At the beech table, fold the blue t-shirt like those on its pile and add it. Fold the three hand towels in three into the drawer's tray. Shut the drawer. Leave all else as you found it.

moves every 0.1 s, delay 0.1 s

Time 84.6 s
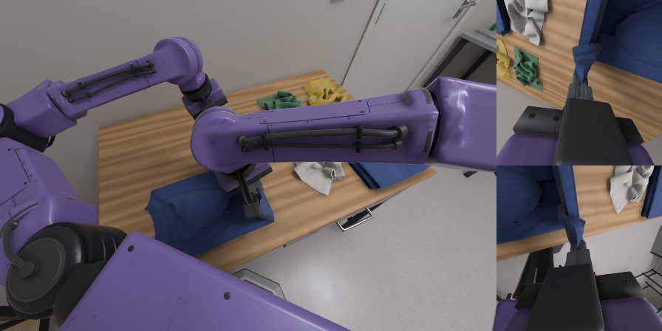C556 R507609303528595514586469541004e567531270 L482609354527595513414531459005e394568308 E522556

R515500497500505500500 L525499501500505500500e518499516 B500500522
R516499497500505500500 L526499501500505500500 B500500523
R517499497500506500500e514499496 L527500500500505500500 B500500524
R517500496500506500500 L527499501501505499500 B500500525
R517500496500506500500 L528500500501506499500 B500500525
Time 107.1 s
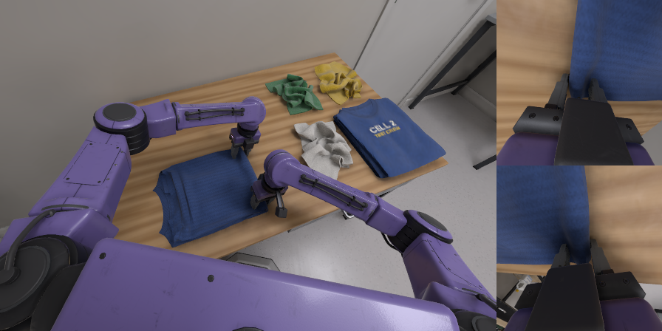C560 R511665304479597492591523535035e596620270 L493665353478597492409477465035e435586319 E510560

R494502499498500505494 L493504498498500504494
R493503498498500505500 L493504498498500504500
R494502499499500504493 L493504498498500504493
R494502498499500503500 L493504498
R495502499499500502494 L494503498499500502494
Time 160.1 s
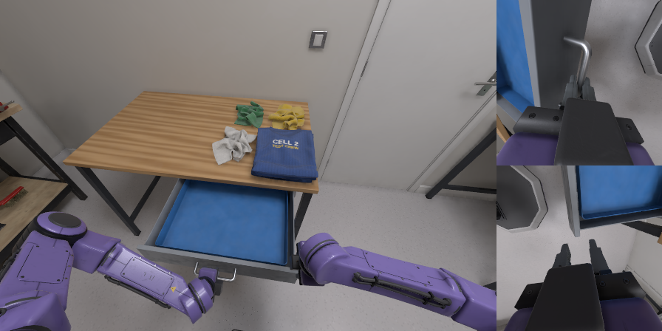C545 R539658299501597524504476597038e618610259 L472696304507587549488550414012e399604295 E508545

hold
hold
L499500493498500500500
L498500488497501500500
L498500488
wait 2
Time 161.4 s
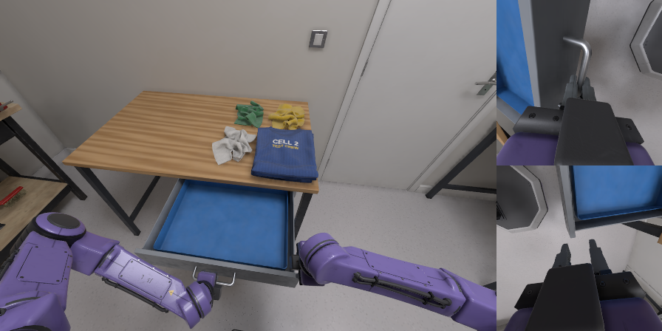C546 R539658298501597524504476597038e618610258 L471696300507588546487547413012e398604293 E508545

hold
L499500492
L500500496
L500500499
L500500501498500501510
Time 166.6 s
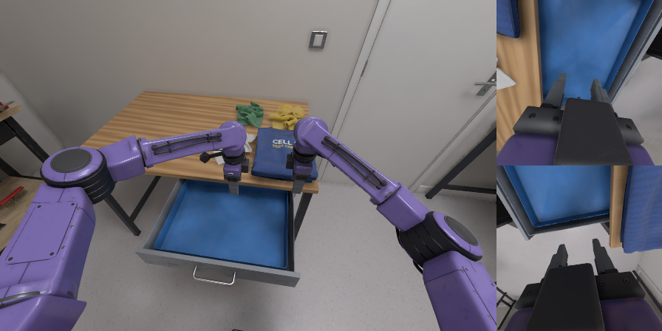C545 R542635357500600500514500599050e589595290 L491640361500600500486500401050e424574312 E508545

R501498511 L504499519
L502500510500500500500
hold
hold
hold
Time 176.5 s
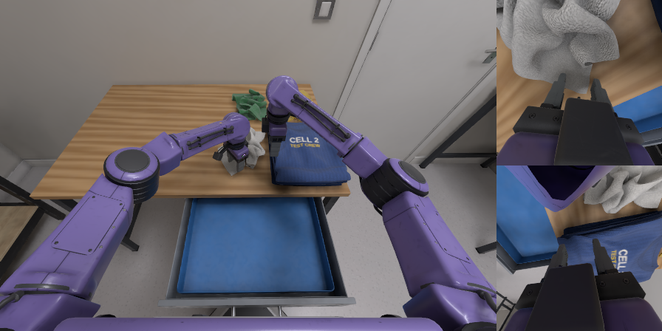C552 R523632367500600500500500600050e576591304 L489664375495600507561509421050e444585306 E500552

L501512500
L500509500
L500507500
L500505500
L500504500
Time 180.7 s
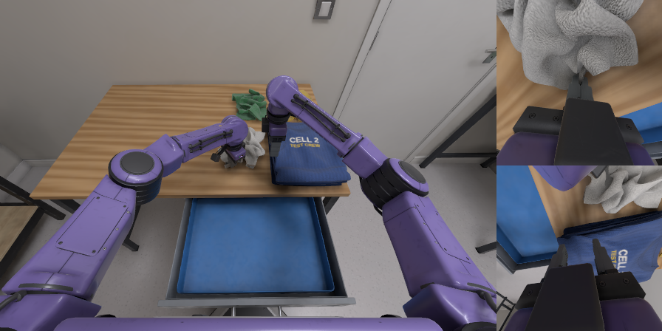C552 R523632367500600500500500600050e576591303 L485666378491599512559515421005e444586306 E500552

L488478495497508498500e475489501
L485477496497509498500e473490500
L481478496497510498500
L479479495496511498500
L474480495496512499500
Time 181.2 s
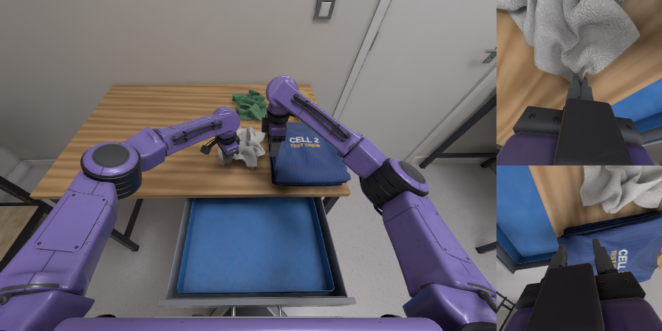C552 R523632367500600500500500600050e576591303 L480658377495599509550511414005e435581306 E500552

L469482494496513499500
L463483495496514499500
L459484495496514498500
L457486495496514498500
L456488495496514499500e468497490
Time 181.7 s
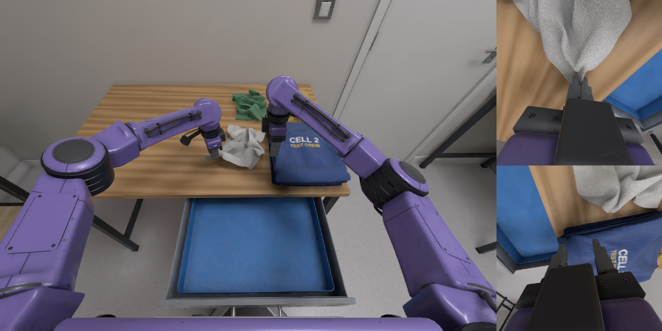C552 R523632367500600500500500600050e576591304 L467650375498600505535505406005e422577305 E500552

L456491496496513499500e472500490
L458495497497513499500e476503492
L459499499498511500500e478503491
L460503499499510500500e480505491
L461506499499508500500
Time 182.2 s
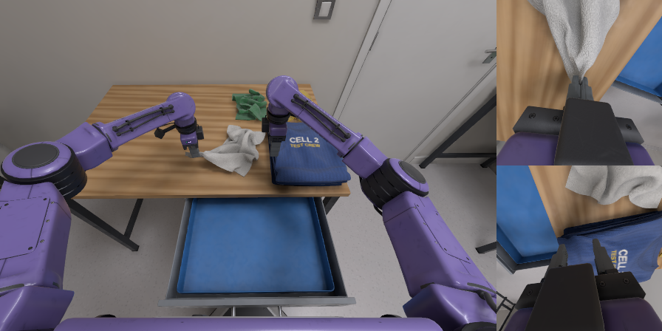C552 R523632367500600500500500600050e576591304 L452647374500600501519501402005e410576301 E500552

L462508499500508500500
L464510500500507500500
L468511499500507500500
L472512499500506500500
L476511499500505501500
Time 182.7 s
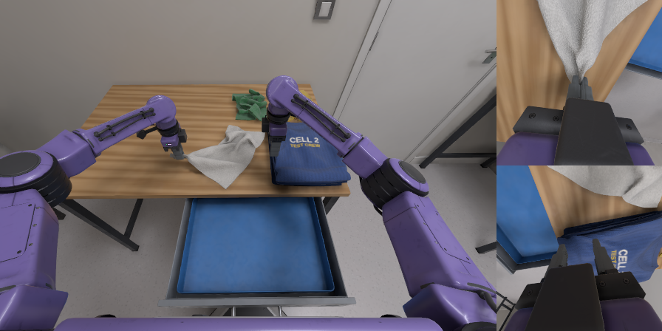C552 R524632367500600500500500600050e576591304 L435650374500600500507500400005e404578298 E500552

L480510500500504501500
L484508500500504500500
L489506500
hold
hold
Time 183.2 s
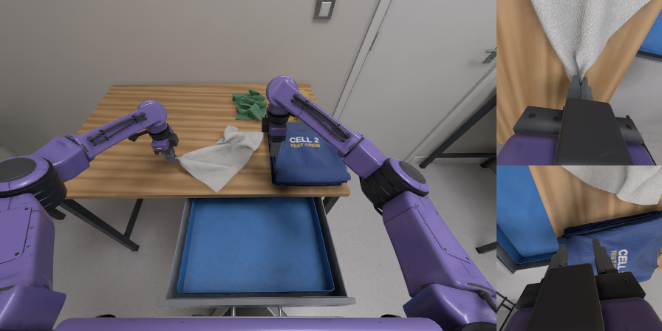C552 R523632367500600500500500600050e576591304 L427654373500600500501500400005e401580296 E500552

hold
hold
R495502499500502500500
R488504497501504500500
R480507496501507500500
R473509494501509500500
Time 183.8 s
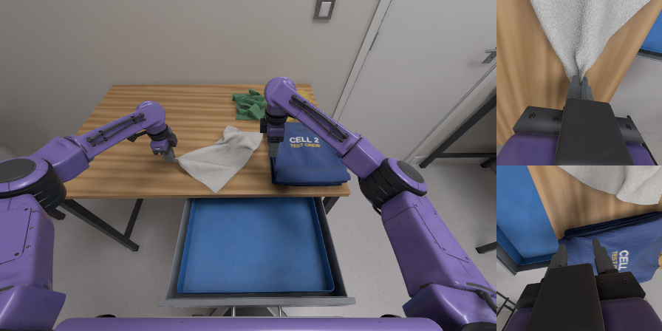C552 R521633367500600500503500600050e575591304 L427654373500600500501500400005e401580296 E500552

R468511493501511499500e480504501
R462513492502513499500
R460514491502514499500
R459514491503515500500
R458514491503515500500e471503500
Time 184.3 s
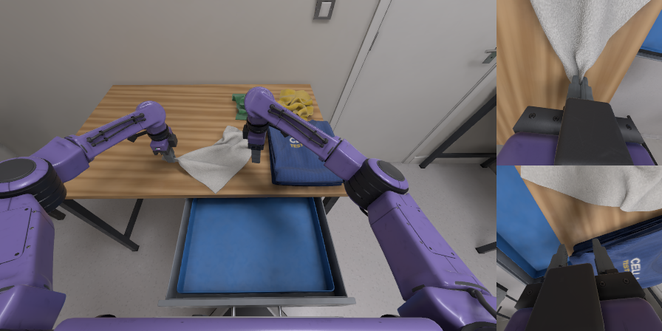C552 R508638364502600502519498598050e567592304 L427654374500600500501500400005e401580296 E500552

R459514491503515500500e469504499 Le499504499
R458515491502514500500e466504497
R458514491502514500500e466502496
R458514491502514500500e463499496
R459514491502514500500e462499494
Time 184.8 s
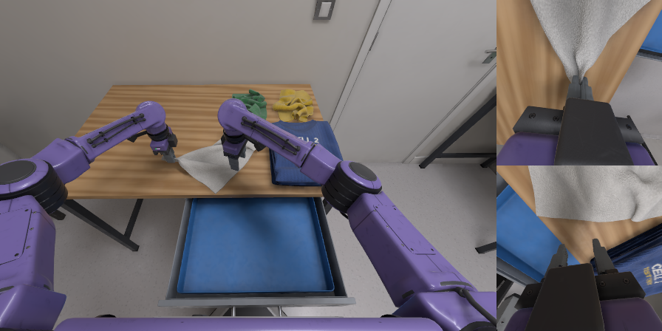C552 R491644361503600505539495592050e555593304 L427654374500600500501500400005e401581296 E500552

R462513492502514499500e461498491
R466512493502512500500
R472509494502510500500
R478507495502508500500
R486504497
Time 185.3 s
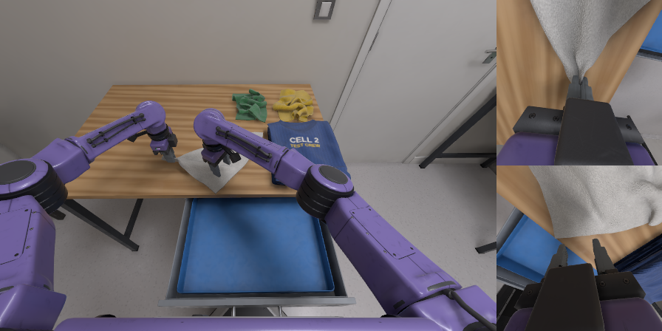C552 R477649358505600506554492584050e540592301 L427654374500600500501500400005e401581296 E500552

hold
hold
hold
hold
R502500500 L501500500
R503500500 L503500501500501500500 B500500503
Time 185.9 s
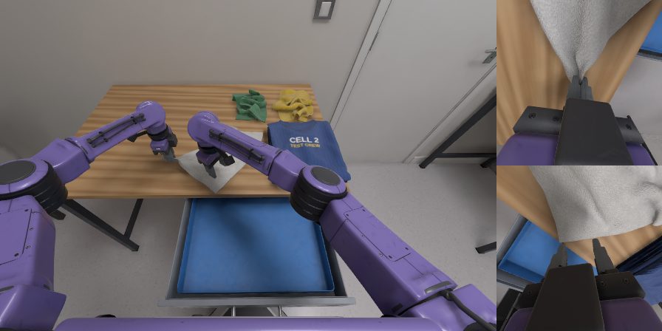C552 R474649357505600507557491582050e536591300 L427654374500600500501500400005e401581296 E500552

R504500501500501500500 L505500502 B500500507
R505500501 L506500502 B500500511
R506500501500502500500 L507500503500502500500 B500500514
R509500501500502500500 L510499504 B500500517
R513500502500503500500 L514499506500503500500 B500500519
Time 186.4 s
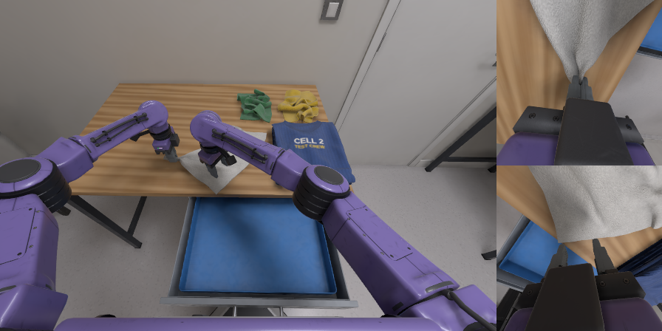C552 R476649358505600507557491581050e537592300 L428654374500600500500500400005e402581297 E500552

R517500503500503500500 L519499508500504500500 B500500521
R521500503500504500500e521506505 L523500510500505500500 B500500523
R523500503500504500500e523507505 L526500511501505500500 B500500524
R525500503500505500500e525507504 L528500511501505500500 B500500524
R527499503500505500500 L530500511501505500500 B500500524
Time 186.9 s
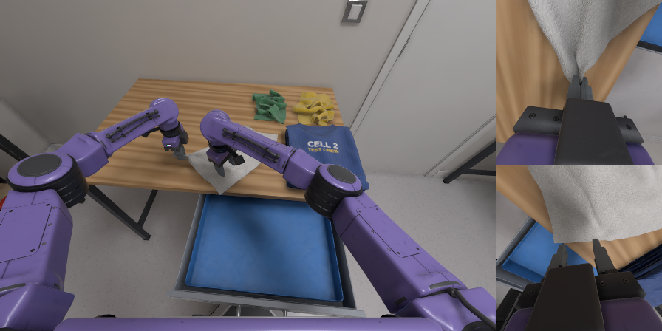C552 R483649359505600507562491578050e545593302 L437654378500600500494500400005e410582301 E500552

R528499502500506500500 L532500511500506500500 B500500523
R528500502500506500500 L532500511500506500500 B500500522
R528500502499506500500 L532499511500506500500 B500500520
R527500501499505500500e524504501 L531499510500506500500 B500500518
R525500501499505500500 L529500509501505500500 B500500515
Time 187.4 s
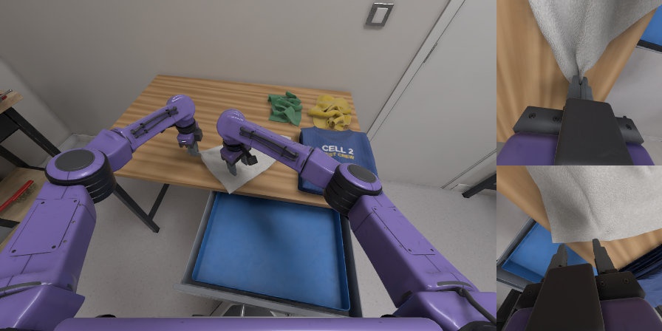C552 R493650360506600507567491574050e556595304 L448655382500600500487500401005e421583304 E500552

R523500500500504500500 L527500507501505501500 B500500512
R520500500500504500500 L524500506501504501500 B500500509
R517500500500503500500 L520500505500504500500
R514500500500503500500 L517500504500503500500
R512500500 L514500503
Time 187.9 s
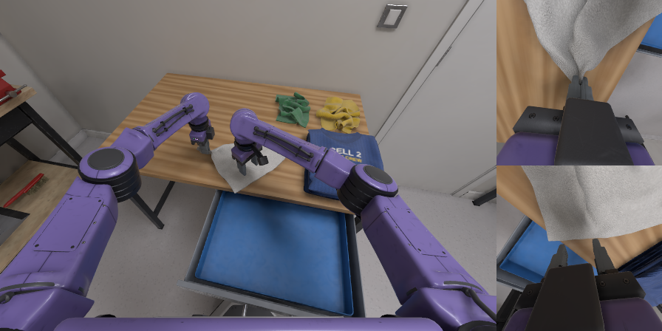C552 R503650360506600506572491569050e564596304 L459655385500600500481500402005e434584306 E500552

R509500500500502500500 L511499502500502500500
R506500499 L506499501
L503499501
hold
hold
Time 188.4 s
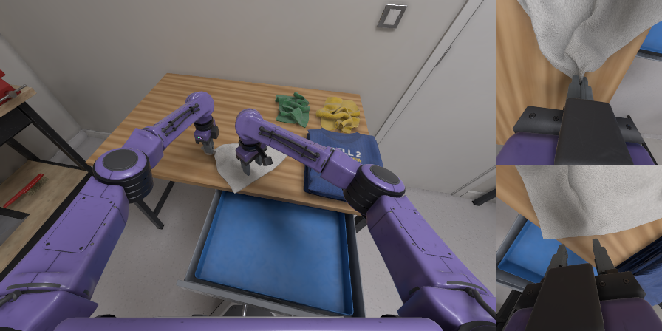C552 R506650360506600506573491568050e567596304 L463654386500600500479500402005e440585306 E500552

hold
R494503499
R488507498500501500500
R479511496500502500500
R473515495500503500500
R469517495500503500500e471506497
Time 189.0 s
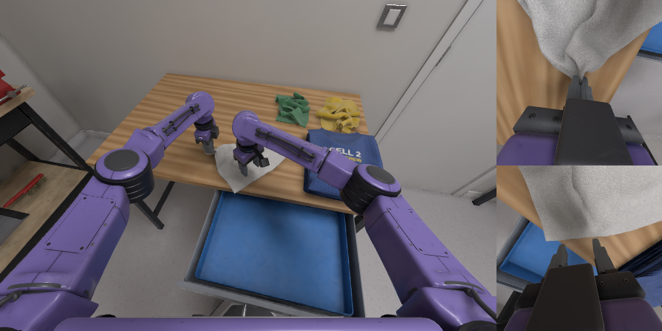C552 R504651359506600506573492567050e565596304 L463654386500600500479500402005e440585306 E500552

R467519495500503500500e466507496
R468520495500504500500e465507495
R472520495500504500500e469506494
R479518496501504500500
R486516498501503500500
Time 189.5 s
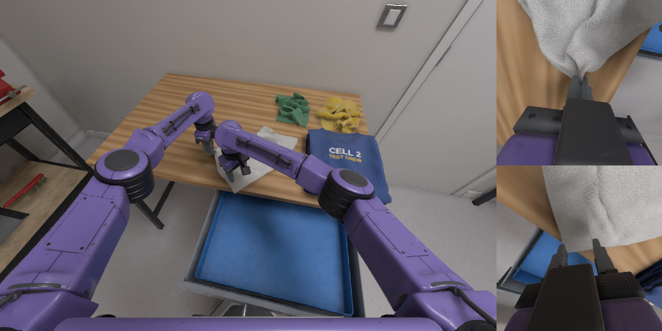C552 R490659357507600505577492564050e552598302 L463654386500600500479500402005e440585306 E500552

R493515499
R497515499
R499514499500501500500
R500513500
R500510500
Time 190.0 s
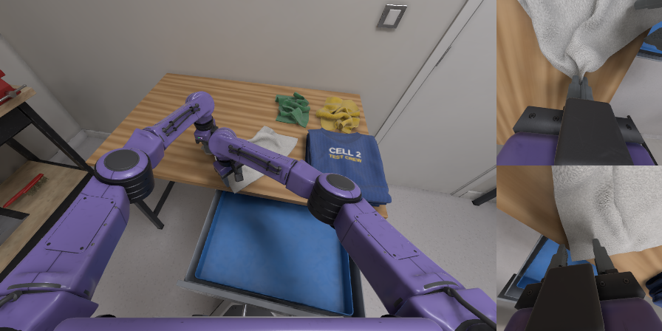C552 R487665357507600505579491561050e547600301 L463654386500600500479500402005e440585306 E500552

R500509500
R500507500
R500505500
hold
hold
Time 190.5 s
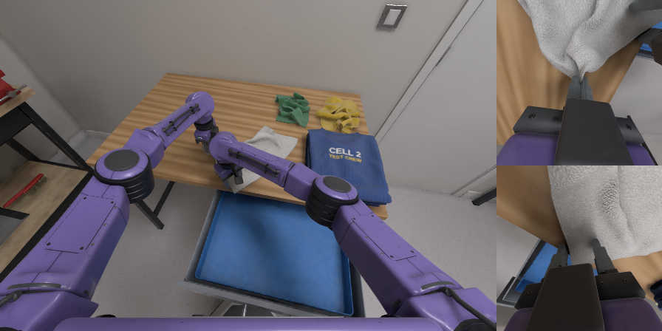C552 R487669357507600505579491561050e546601300 L463654386500600500479500402005e440585306 E500552

hold
R501502501501500499494
R502502502501500498489
R504502503502500498500
R504501503502500498493
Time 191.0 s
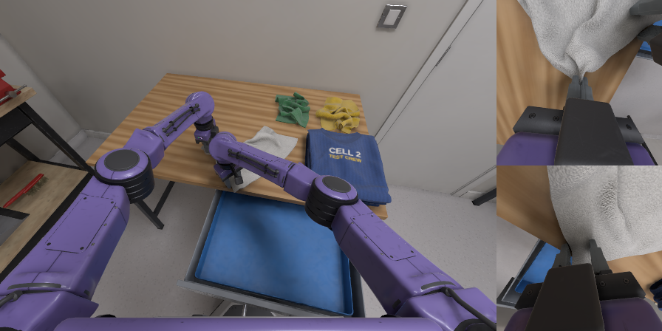C552 R487669357508600506579490561039e545601300 L463654386500600500479500402005e440585307 E500552

R505502504502500497500
R505501504502500497494
R506502505502500497500
R506502504503500497494
R506502505
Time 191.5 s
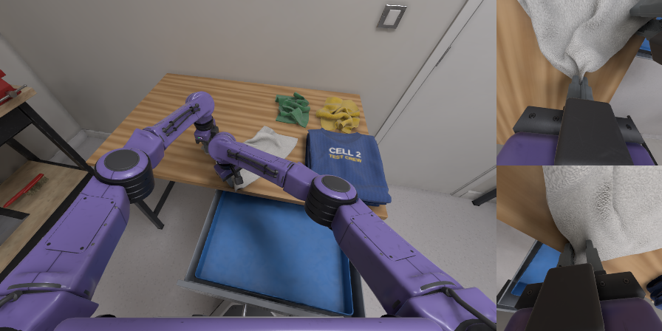C552 R488669358511599508578486561020e545600300 L463654386500600500479500402005e440585307 E500552

R506501504501500498494
R507501505
R505501504500500500494
R505501504
R503501503500500500497
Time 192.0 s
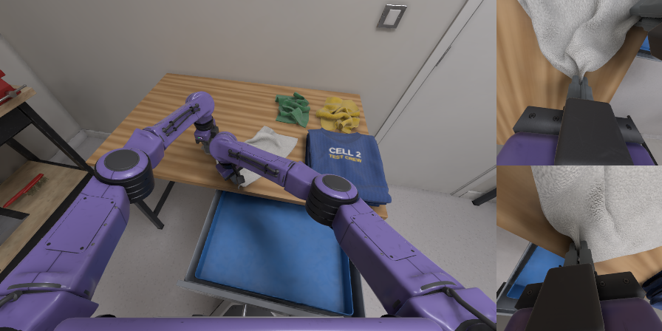C552 R490669359513599509578484561008e546600300 L463654386500600500479500402005e440585306 E500552

R503501502
R502501501
R501501501
Re500504498
R500501500500500500490
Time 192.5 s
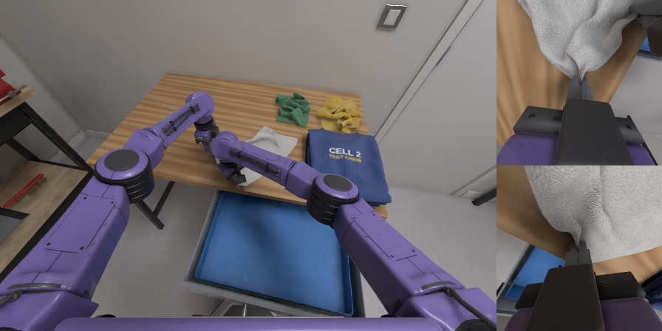C552 R491669360513599509578484561005e546600301 L463654386500600500479500402005e440585306 E500552

R500501500
hold
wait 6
R501498500500499501500 L500500500500502500500
R503494501499497501500 L501499500500503500500
R505490502499496501500 L501498500500505500500
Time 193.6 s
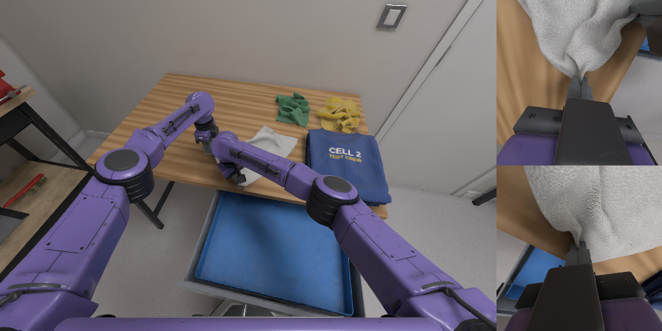C552 R491669360513599509578484561005e546601300 L463654386500600500479500402005e440585306 E500552

R506486502498494502500 L502496500500506500500
R507482502498493502500 L503494499500507500500
R508479502497492503500 L503492499500508500500
R510476503497491502500 L504490498500509500500
R511473503496491503500e516493504 L505488498500510500500
